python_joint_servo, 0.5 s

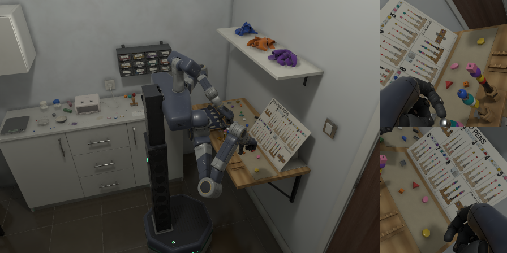R joints 92 63 -49 129 93 -101 -1, 320 -291 1066, 0 0 -100, 87 49 0, 13, tips 17 27 106, 18 66 108, 6 43 74, -10 40 66, -21 39 59. L joints 40 97 -86 131 67 -67 59, 346 31 1016, 0 0 -100, -76 64 0, 5, tips 16 -32 106, 20 -61 109, 7 -44 73, -10 -40 65, -21 -41 59. Torso joints 579. Base. Camera -297 -1358 2062, 23 79 -57, 96 -28 0
right.servo_j([1.598, 1.098, -0.848, 2.251, 1.616, -1.761, -0.023])
right.gripper.move(0.013)
right.move_thumb(0.017, 0.027, 0.106)
right.move_index(0.018, 0.066, 0.108)
right.move_middle(0.006, 0.043, 0.074)
right.move_ring(-0.010, 0.040, 0.066)
right.move_little(-0.021, 0.039, 0.059)
left.servo_j([0.691, 1.692, -1.502, 2.294, 1.163, -1.166, 1.026])
left.gripper.move(0.005)
left.move_thumb(0.016, -0.032, 0.106)
left.move_index(0.020, -0.061, 0.109)
left.move_middle(0.007, -0.044, 0.073)
left.move_ring(-0.010, -0.040, 0.065)
left.move_little(-0.021, -0.041, 0.059)
torso.move(0.579)
base.move(0.000, 0.000, 0.000)

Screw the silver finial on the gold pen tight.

right.move_middle(0.006, 0.044, 0.073)
left.gripper.move(0.000)
left.move_thumb(0.017, -0.039, 0.105)
left.move_index(0.020, -0.052, 0.106)
left.move_middle(0.007, -0.044, 0.072)
